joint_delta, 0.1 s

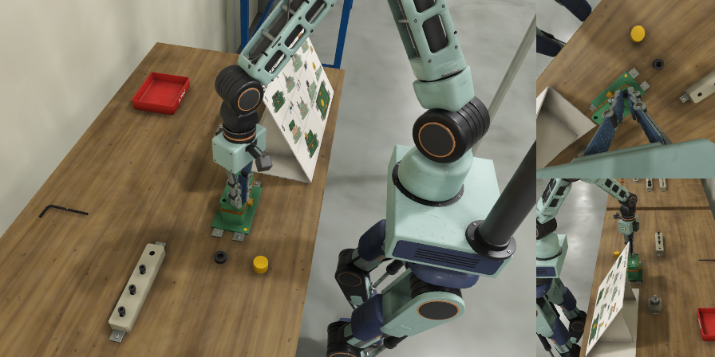R joints 34 31 56 121 -36 46 -108, 423 93 102, 1 1 -100, 45 89 1, 12. Torso joints 409. Base. Camera 254 703 822, 12 -68 -72, -98 -21 3

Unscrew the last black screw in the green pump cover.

R534529549499458523317488 B500500500
